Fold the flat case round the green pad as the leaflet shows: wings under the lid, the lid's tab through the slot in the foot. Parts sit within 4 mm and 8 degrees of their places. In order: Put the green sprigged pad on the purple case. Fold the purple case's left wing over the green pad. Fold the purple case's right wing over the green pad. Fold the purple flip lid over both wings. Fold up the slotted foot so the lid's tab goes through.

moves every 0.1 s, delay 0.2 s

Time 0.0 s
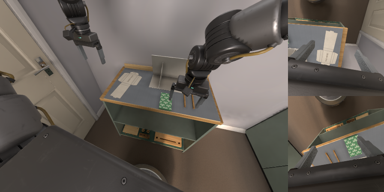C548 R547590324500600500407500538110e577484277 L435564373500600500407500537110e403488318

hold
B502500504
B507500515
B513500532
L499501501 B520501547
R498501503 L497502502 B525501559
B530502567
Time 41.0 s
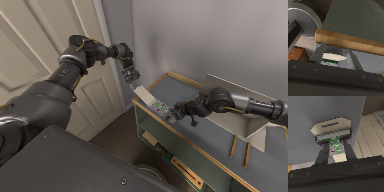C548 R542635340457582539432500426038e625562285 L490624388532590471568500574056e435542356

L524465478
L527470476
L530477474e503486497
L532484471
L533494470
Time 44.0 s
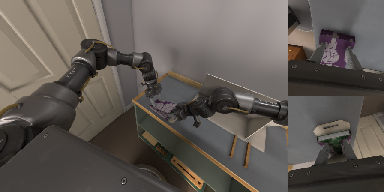C548 R547633334460584536435502424037e628559282 L524633357526594477567500574056e449547357

R520500482494469473500 L500505500504500505500
R515502486494456470500e462460528 L499505500503500504500
R510505492492448471500e451463532 L499505501
R505507496491446475500 L499505500
R502509499490445480500 L499504500
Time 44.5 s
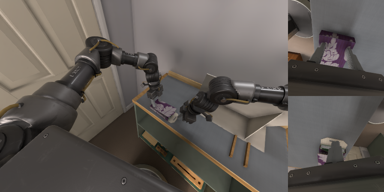C548 R555634327485598512490511401000e615542292 L524635357519596482568500574056e454545356

R501509500490447486500
R501509500492455492500
R500508500495464496500e478495508
R500505500497478498500
R500502501
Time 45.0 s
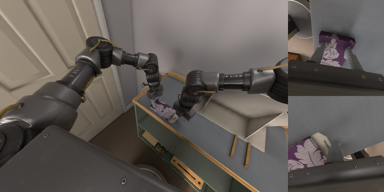C548 R556638327505600495568492427000e596537301 L524635357519596482568500574056e454545356

hold
hold
R500500500
R499503500
R499508501
R498509503
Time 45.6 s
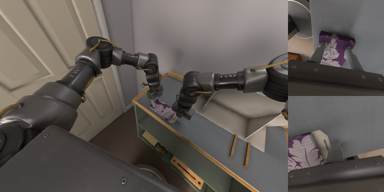C548 R556639327507600494573491433000e594537302 L524635357519596482568500574056e454546356

R496506505
R495500505
R496497504
R497493503501500501500
R496490504
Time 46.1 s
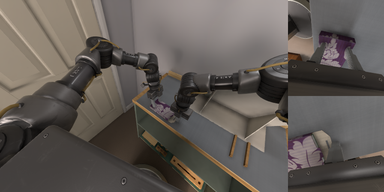C547 R555641328507600493573490432000e592539303 L524635357519597482567500574056e454546356

R495490505503500503500
R494490506504500505500
R492491507506500506500
R491493509507500507500
R490496510507500508500
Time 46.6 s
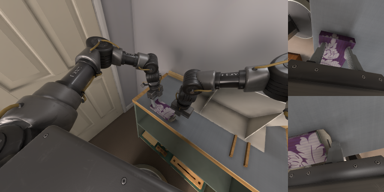C547 R553636330502600498573498432000e596536301 L524635357519597482567500574056e454546356

R489500510507500508500
R490503510506500507500
R492504508504500505500
R497500504
R502498498
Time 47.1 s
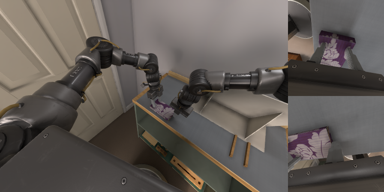C548 R549635333491599508573513433000e601537299 L524635357519596482568500574056e454546356

R507494493
R512489489
R513487489e516486489
R512487490e513486490
R508490493500500500500
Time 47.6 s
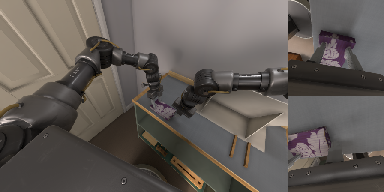C548 R553631330490599509573514433000e607534295 L524635357519596482567500574056e454546356

hold
hold
hold
hold
R501494499500500500511 L499498500
R502488498500500500530 L499492500500500500508
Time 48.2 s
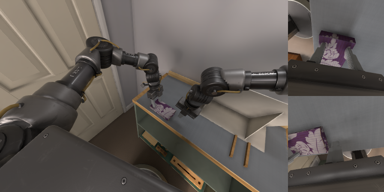C548 R555629328490599510573514433000e609532294 L524635357519596482567500574056e454546356

R503482497 L498480498
R504479496500500500540 L497469496500500500518
R504477495500500500530 L496463495
R504477496500500500527 L495462495500500500508
R503481497 L495467495e492476496
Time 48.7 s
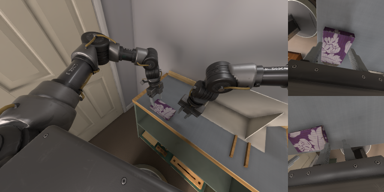C548 R556620327490599510573514433048e611526290 L523624356519596482567500574074e451539356

R503485498 L496474496
R502492498 L498485498
hold
hold
hold
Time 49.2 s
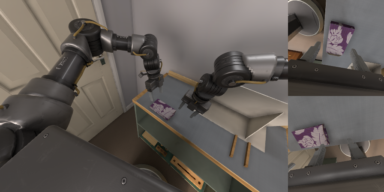C548 R558613325490599510573514433060e613521288 L521613354519596482567500574080e448531354

hold
hold
hold
hold
hold
